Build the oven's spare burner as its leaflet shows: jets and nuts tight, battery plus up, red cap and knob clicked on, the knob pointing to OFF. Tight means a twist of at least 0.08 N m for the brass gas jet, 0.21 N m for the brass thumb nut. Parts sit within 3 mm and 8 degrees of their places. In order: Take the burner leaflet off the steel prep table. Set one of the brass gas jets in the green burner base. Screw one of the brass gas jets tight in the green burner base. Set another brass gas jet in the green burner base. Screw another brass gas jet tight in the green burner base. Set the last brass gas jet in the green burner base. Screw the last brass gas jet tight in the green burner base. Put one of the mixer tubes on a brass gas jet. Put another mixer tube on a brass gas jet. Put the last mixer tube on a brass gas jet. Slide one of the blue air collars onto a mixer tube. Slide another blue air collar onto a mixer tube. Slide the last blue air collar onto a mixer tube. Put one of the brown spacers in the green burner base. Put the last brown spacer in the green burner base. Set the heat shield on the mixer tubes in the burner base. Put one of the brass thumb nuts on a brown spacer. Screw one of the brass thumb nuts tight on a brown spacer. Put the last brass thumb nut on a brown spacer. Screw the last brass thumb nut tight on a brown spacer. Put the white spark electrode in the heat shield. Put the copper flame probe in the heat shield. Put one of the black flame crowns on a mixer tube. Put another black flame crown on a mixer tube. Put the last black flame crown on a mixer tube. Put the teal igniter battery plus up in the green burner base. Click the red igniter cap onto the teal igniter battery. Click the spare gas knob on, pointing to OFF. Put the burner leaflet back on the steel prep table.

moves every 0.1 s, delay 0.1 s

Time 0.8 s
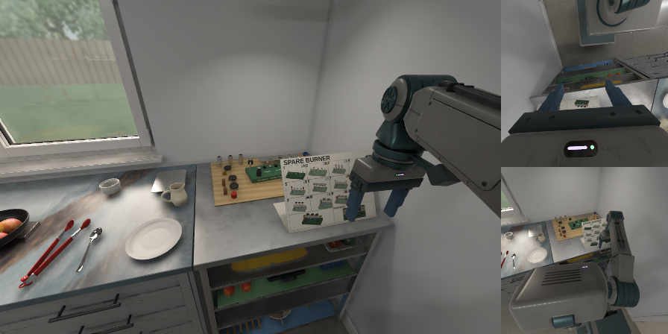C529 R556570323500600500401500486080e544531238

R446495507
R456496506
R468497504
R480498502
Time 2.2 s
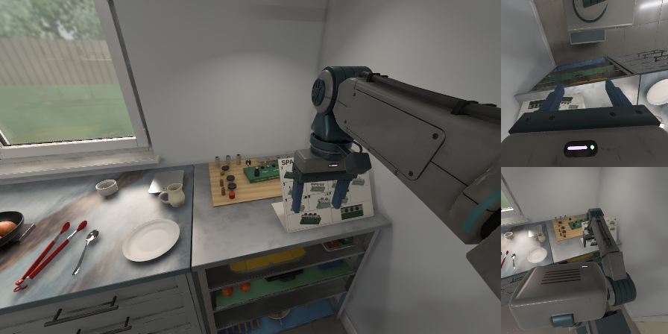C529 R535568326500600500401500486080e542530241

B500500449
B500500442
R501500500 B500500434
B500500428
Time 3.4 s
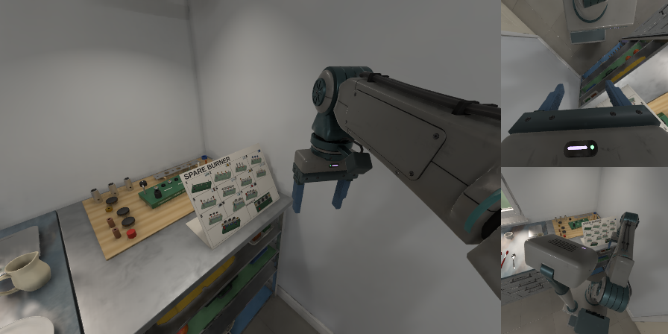C529 R535568326500600500401500486080e542530240

B500500422
B500500428
B500500434
B500500442
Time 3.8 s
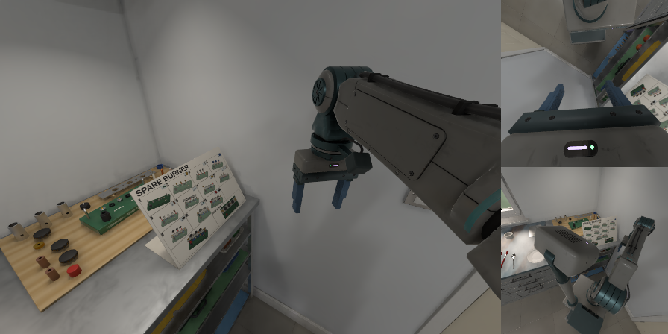C529 R535568326500600500401500486080e542530240

B500500451
B500500460
B500500470
R499500500 B500500480
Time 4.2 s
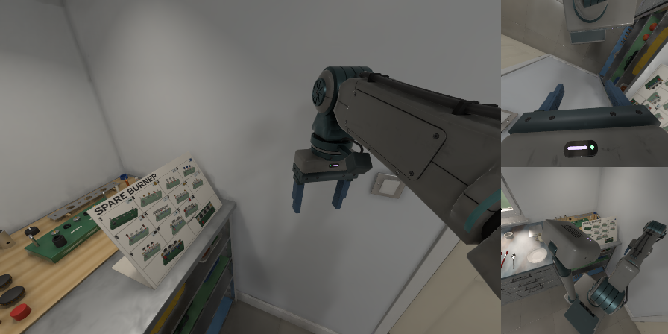C529 R535568326500600500401500486080e542530241

B500500491
B507500496
B520500496
B536500493
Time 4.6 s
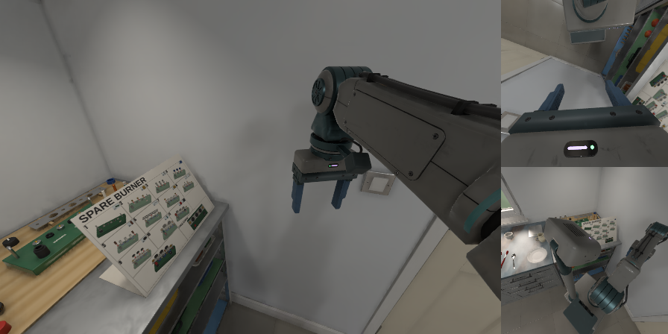C529 R535567326500600501401500486080e542530243

B549500490
B557499487
B559499486
B553499487
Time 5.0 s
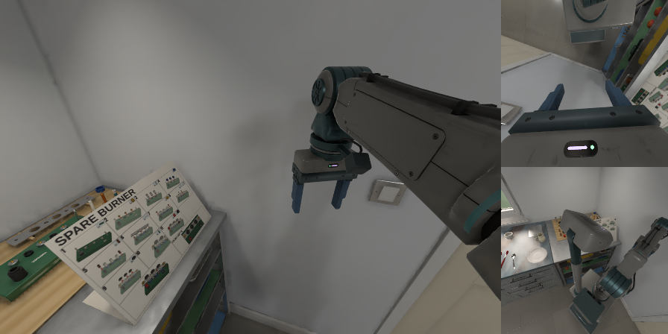C529 R535568326500600500401500486080e542530244

B542500492
B526500495
B510500500
B501500508
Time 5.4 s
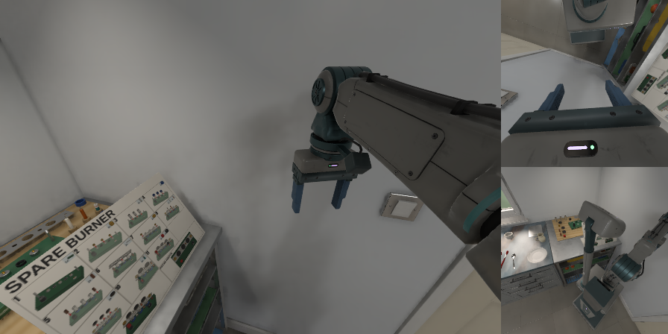C529 R535568326500600500401500486080e542530240

B500500519
B503500532
B506500542
R499500500 B508500552
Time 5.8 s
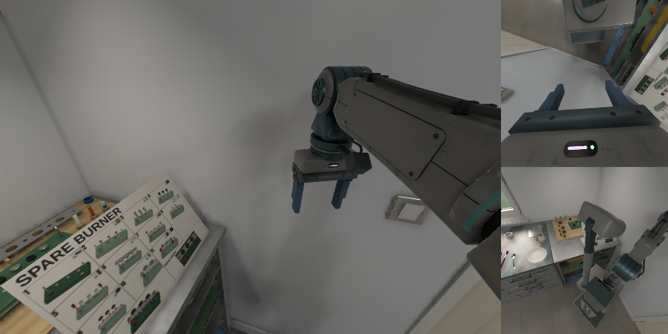C529 R535568326500600500401500486080e542530241

B509500561
B509501569
B510501576
B511501581
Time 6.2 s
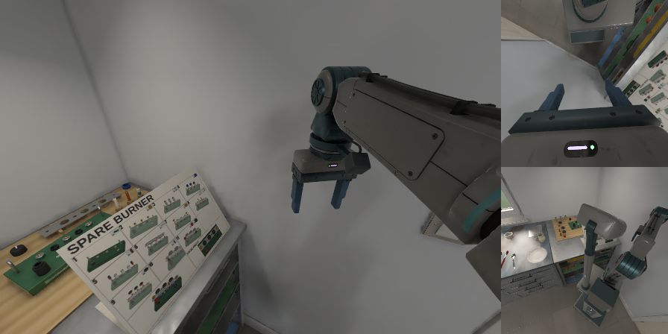C529 R535568326500600500401500486080e542530241

B511501584
B512501586
B512501587
R499500500 B512501586
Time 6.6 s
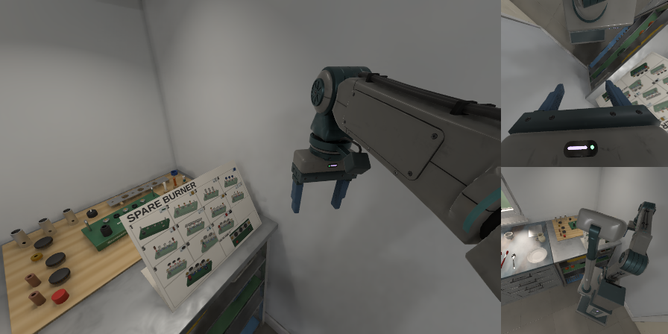C529 R535568326500600500401500486080e542530242

B511501584
B510501580
B510501574
R501500500 B509501566
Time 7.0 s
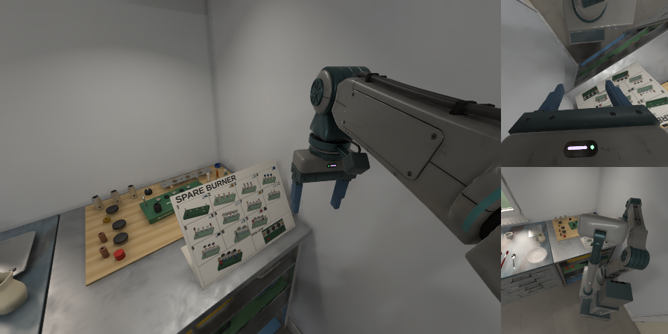C529 R534568326500600500401500486080e542530241

B508501557
B507501548
B505500539
B504500528
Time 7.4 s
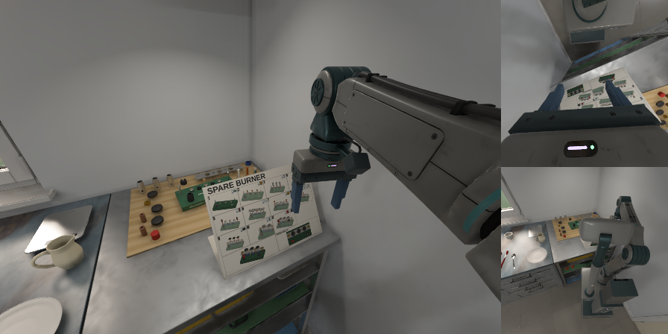C529 R535568326500600500401500486080e542530241

B502500516
R501500500 B503500509
B508500515
B518501533
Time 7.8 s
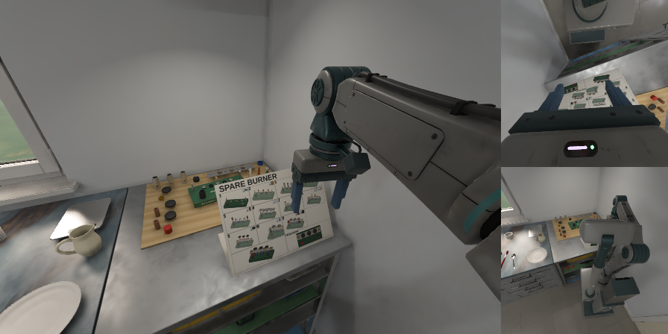C529 R535568326500600500401500486080e542530242

R499500501 B527502552
B533502562
B534502562
B531502556
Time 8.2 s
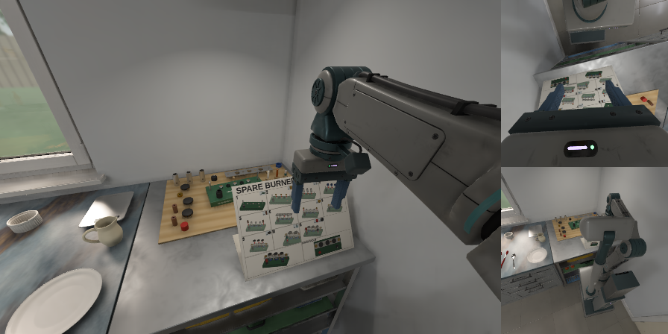C529 R535568326500600500401500486080e542530243

B524501544
B514501523
hold
R501500499
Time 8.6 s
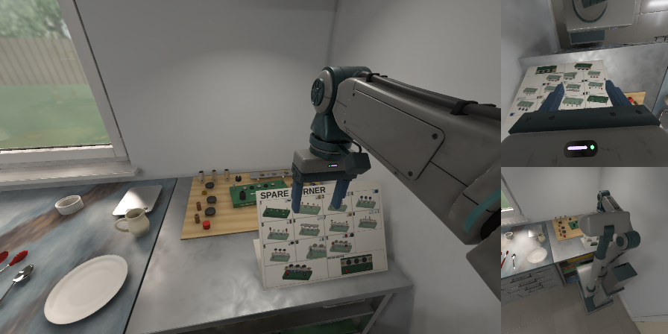C529 R535568326500600500401500486080e542530240

hold
hold
hold
hold
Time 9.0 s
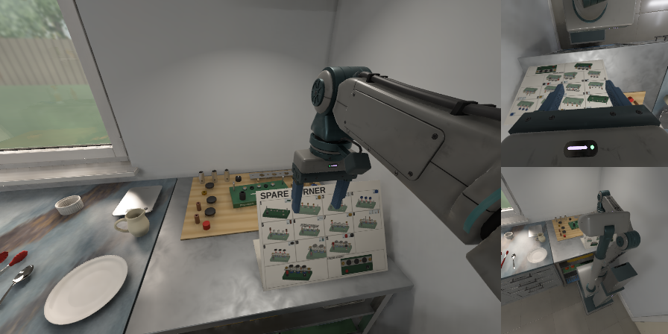C529 R535568326500600500401500486080e542530241

R500499500 B500500500
R500494500e500494500
R500486500e500485500
R500478500e500478500
R500476500e500477500
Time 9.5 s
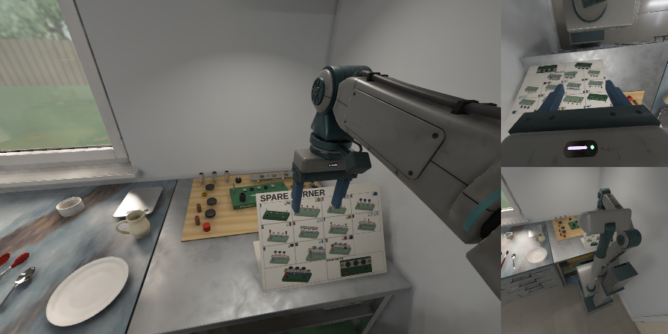C529 R535567326500600500401500486080e542530241

R500479500e500478500
R500486500e500484500
hold
hold
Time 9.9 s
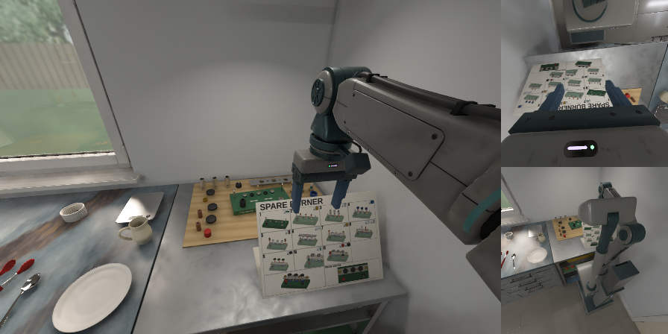C529 R535568326500600500401500486080e542530241

hold
hold
hold
R503502507500497500480
R506504516500492500500
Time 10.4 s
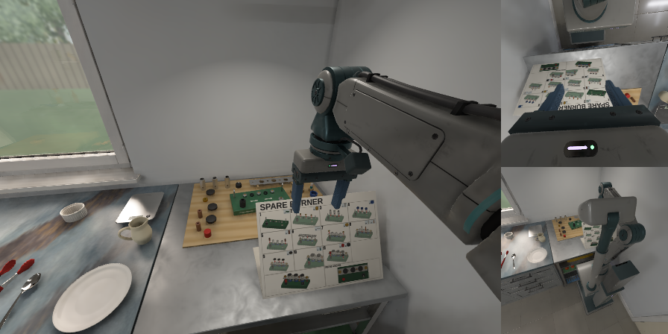C529 R535568326500600500401500486077e542530241

R511507530500480500500
R515510541500469500500
R517513546498460502500
R516514546497455504500
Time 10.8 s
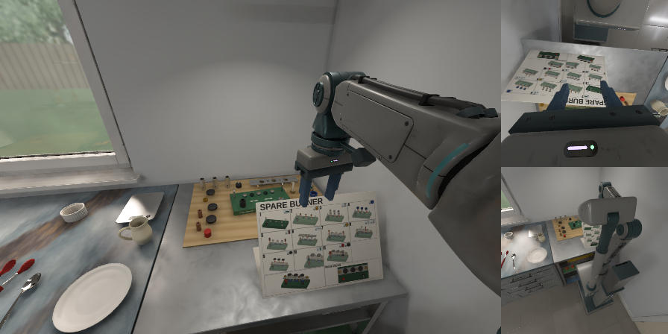C529 R540571339499600500410499456060e540527255

R515515541494453506500
R514515536492452506500
R514517533490452505500
R515519533489453504500
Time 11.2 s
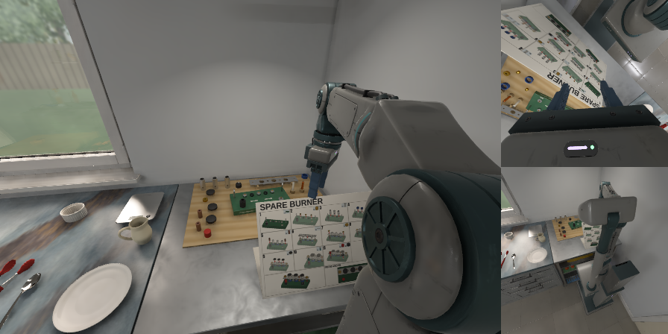C529 R545576353494599490449488415060e533527273

R516523534489461502500
R516525534488471501500
R514523529488481500500
R511520524488487499500
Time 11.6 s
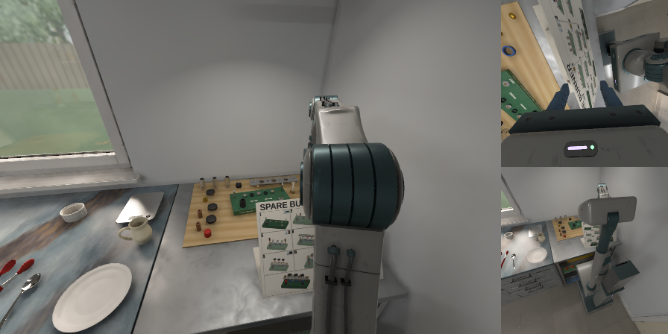C529 R552586368501595470504470405060e527535304

R508514516489492499500
R505509509490495498500
R503503503493498499500
hold
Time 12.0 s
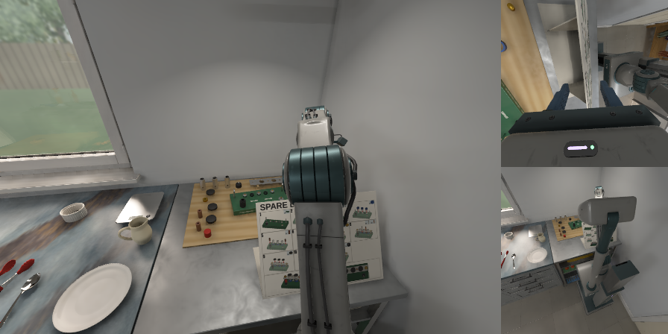C529 R555591374507590456513456411060e526542316

hold
R500500500
hold
hold
hold
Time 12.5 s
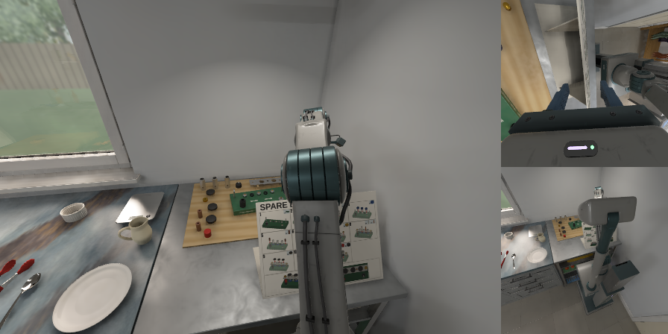C529 R555591374506589455513454412060e526542316

R500504497498500499500
R500510493495500498500
R501518489
R502523487498500500500
R502523486
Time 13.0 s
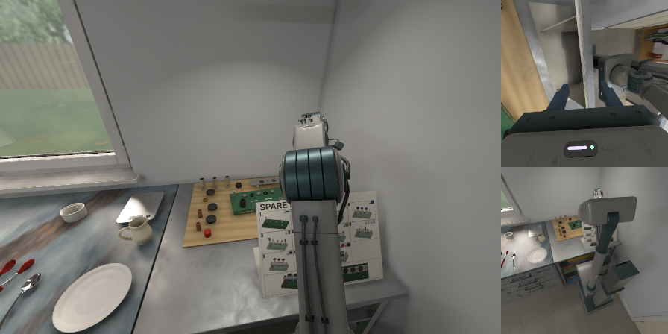C529 R555596371508587451513450414060e526541315

R502521488
R501515492
R501509495
R500504497
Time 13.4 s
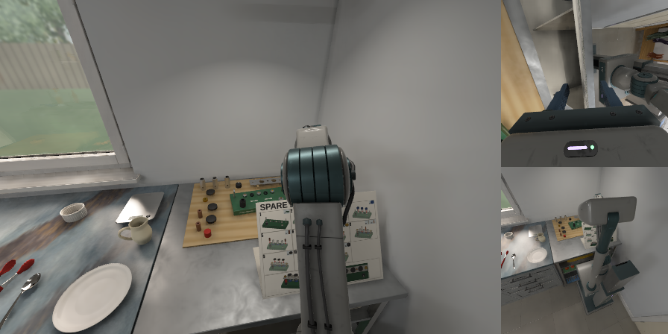C529 R556603367507587451513450414060e525540313

hold
hold
hold
R500500500500500500460
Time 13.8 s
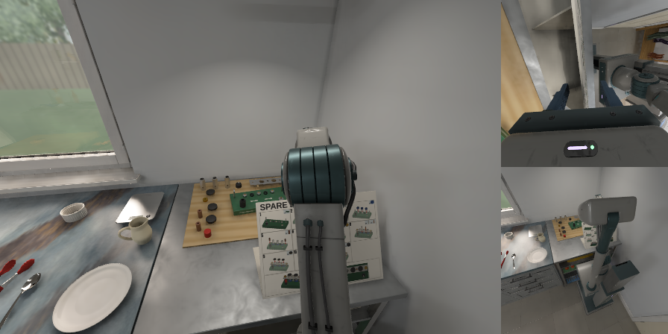C529 R556604366507587451513450414060e525539312

R500500500500500500460
R500500500500500500460
R501500500500500500480
hold
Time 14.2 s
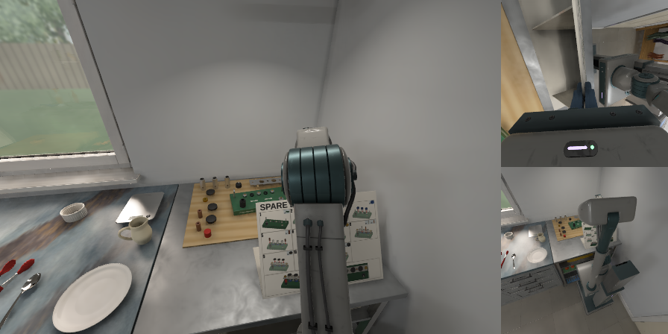C529 R556604366507587451513450414003e525539312

hold
R500500500
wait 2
R500492500
R499483500
R496469499503499500500
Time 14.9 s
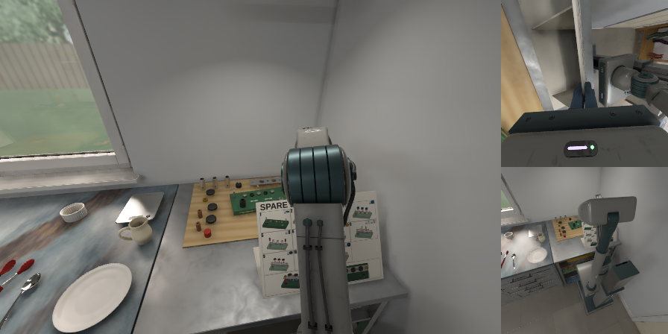C529 R556603366507587451513450414003e526539312

R489460499505498501500
R474462496507494501500
R457472492508490501500
R443484488508488502500
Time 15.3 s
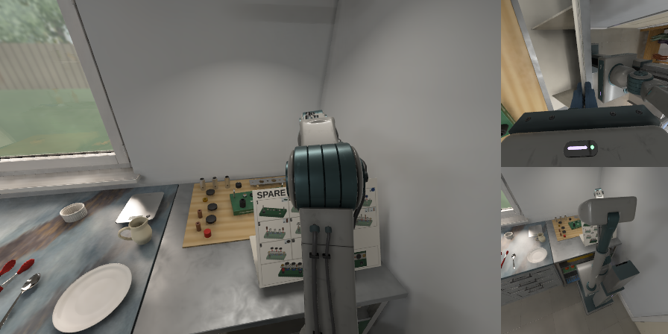C529 R551590366508590457516456412003e525536306

R435491486507487503500
R434496484506485504500
R434497482506482504500
R435497477506479504500
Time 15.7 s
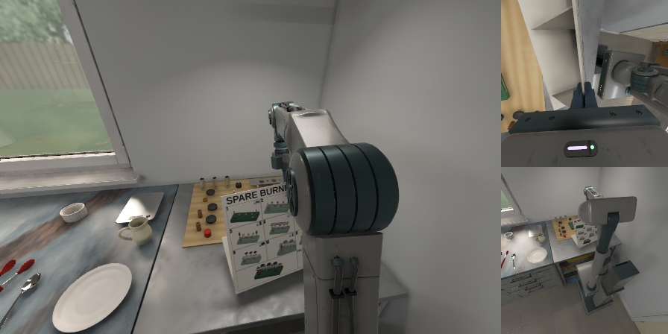C529 R523586360513595471537468413003e523530288

R437497474504476503500
R439498470502475502500
R441499467500477501500
R443499463500479500500
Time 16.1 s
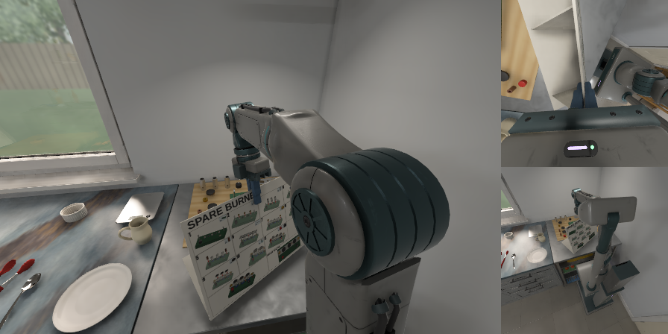C529 R498585349518597481565474429003e523528279

R445499460499480500500
R445499458499480500500
R447499457500481501500
R449500455500481501500
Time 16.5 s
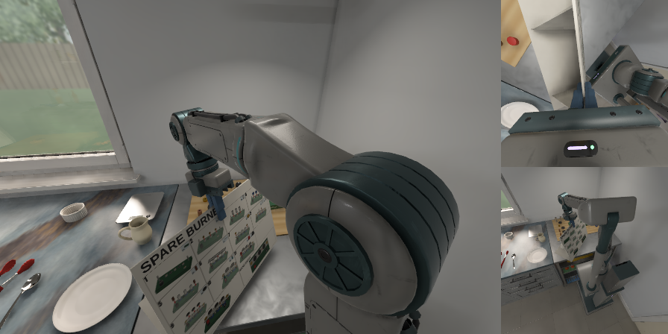C529 R476585333523596486582473450003e521527275

R452500452500481500500
R454501448499481500500
R455502444499482500500
R457503438499485500500
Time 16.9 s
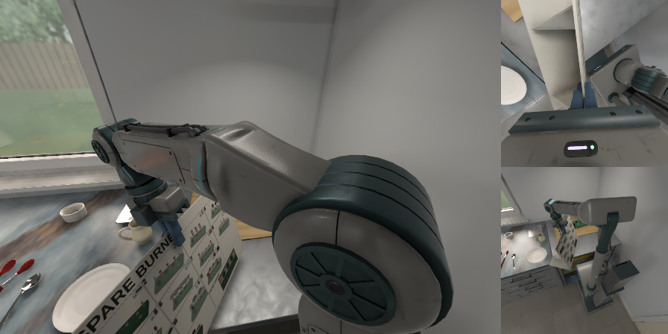C529 R456586313525597493593474473003e517528273

R459503432500488500500
R462504428500491501500e483502490
R466504426499493501500
R468505425499494500500
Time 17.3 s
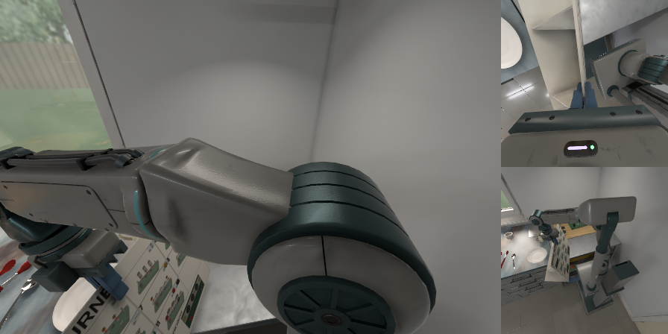C529 R440588286526597498596474489003e510529270

R468505425499494500500
R468506425499493500500
R468508425499493500500
R469514427499493500500
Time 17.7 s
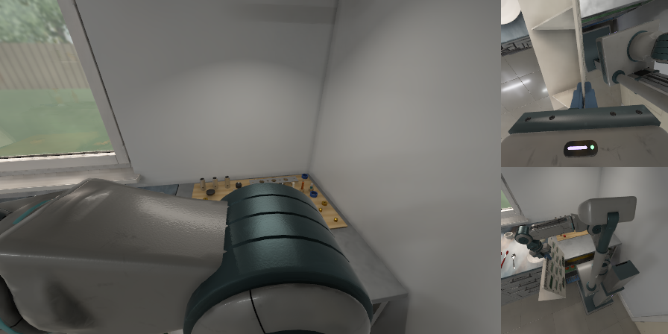C529 R428590260526597499597474496003e501531268

R470522429499493500500
R473535434499493500500
R477548440500493499500
R483563452500494497500
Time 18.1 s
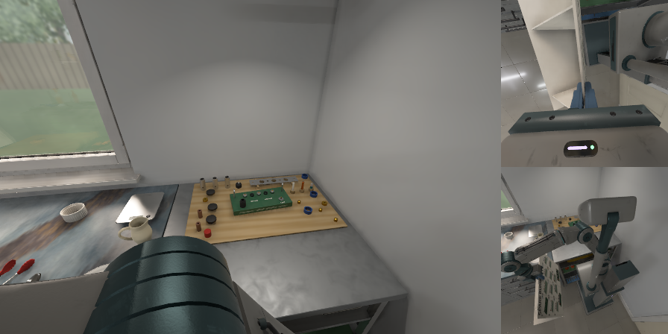C529 R416598231526597502596474506003e484539261

R489575463500495496500e464529479
R495583479500497496500e469528484
R501587490500499496500e471528489
R505588500501500495500
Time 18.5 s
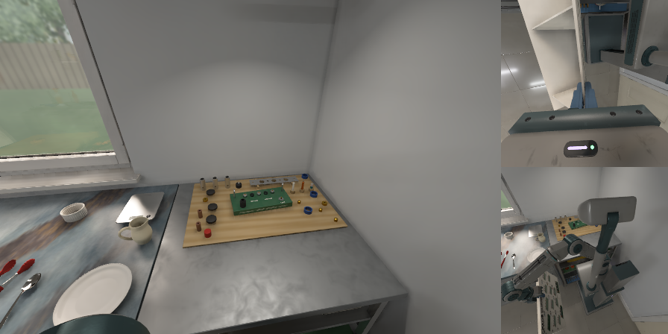C529 R411631214530595504594470514003e467553252

R507589505501500495500
R508588507501500495500
R509588507501500495500
R509587507501500495500
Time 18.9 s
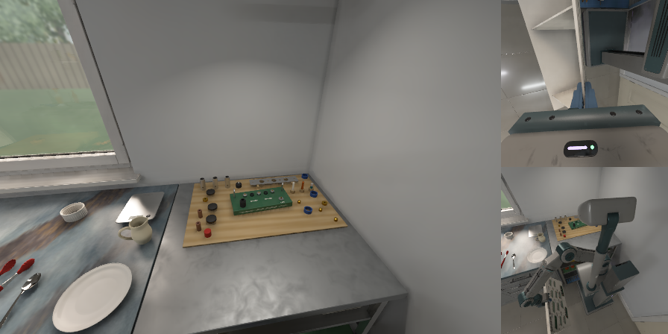C529 R414667215536593505592464513003e454567251

R509587506501500495500e470553491
R509587506500501495500e472558490
R509587506501500495500
R509587506501500495500
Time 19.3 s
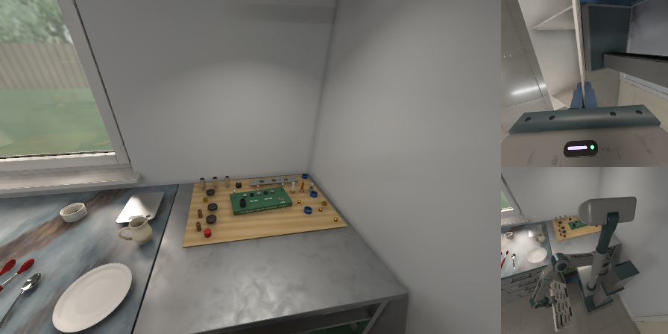C529 R417699217541591505590458513003e446584248

R509586505501500496500
R508585505500500496500
R508581505501500496500
R507572505501500497500
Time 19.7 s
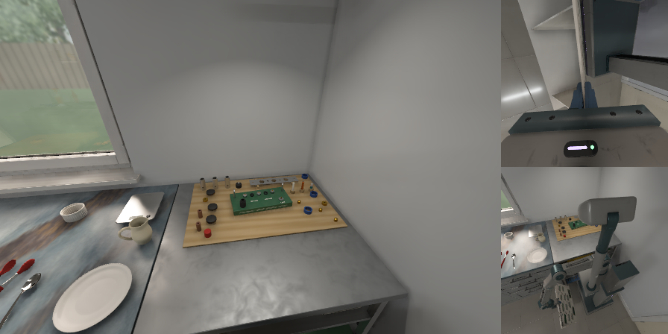C529 R420734219547588506587453513003e439614246

R506561504
R504548504
R503538503
R502526501500500499500
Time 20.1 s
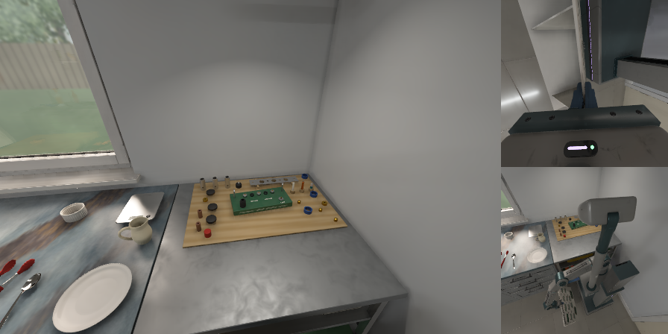C529 R423763221549587507586450512003e441644244

R502516500
R500506500
R500501501
hold
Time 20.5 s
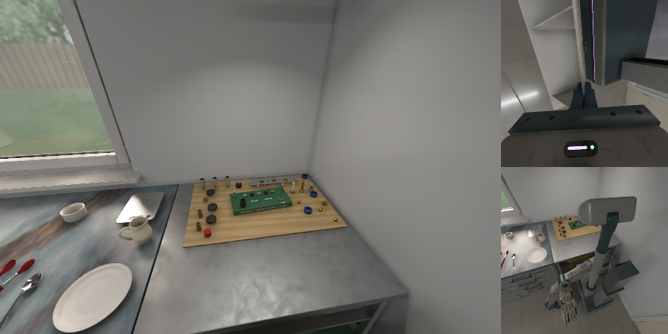C529 R423769221549587507586450512003e443649243

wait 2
R500500500
R500503500e500504498
R501508500e500509498
R500514500e500514499
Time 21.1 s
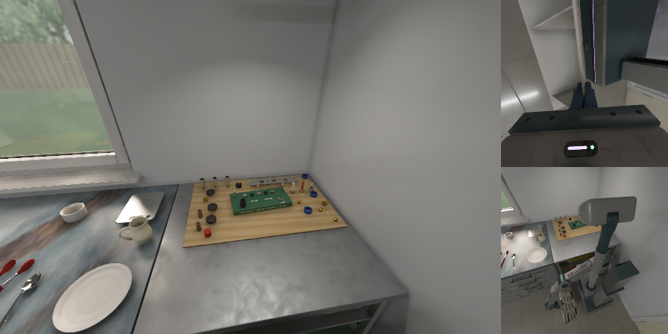C529 R423769221550587507586450512003e443650243

R500518500e500520500
R500524500e501525499
R500527500e502529499
R501528500e502531500
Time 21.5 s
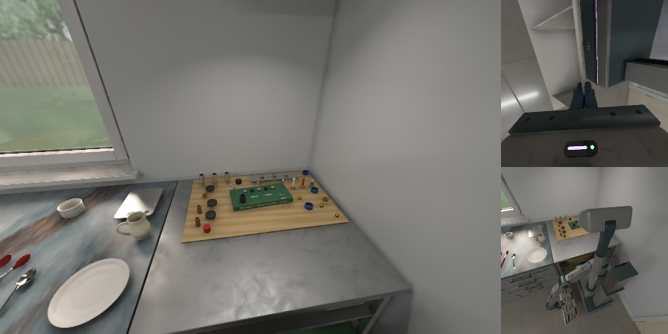C529 R423769221549587507586450512003e443652243

R500525500e501527500
R500522500e500523500
R500521500e499522500
R500521500e500522500
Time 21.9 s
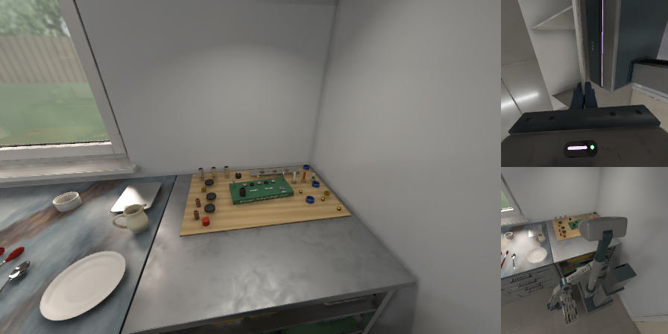C529 R423770221549587507586450512003e444652243

R500522500e500524500
R500523500e500524500
R500523500e500524500
R500522500e500524500
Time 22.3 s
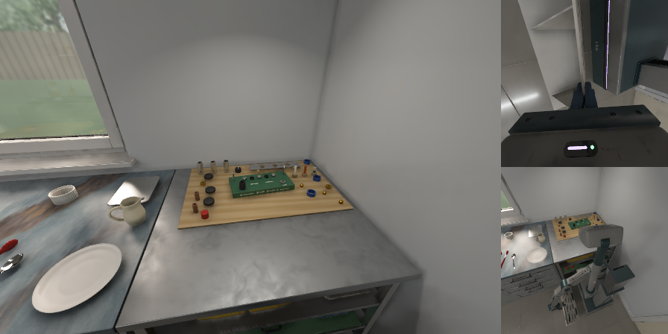C529 R423770221549587507586450512003e444652243

R500522500e500524500
R501522500e500523500
R500522500e500523500
R500522500e500523500
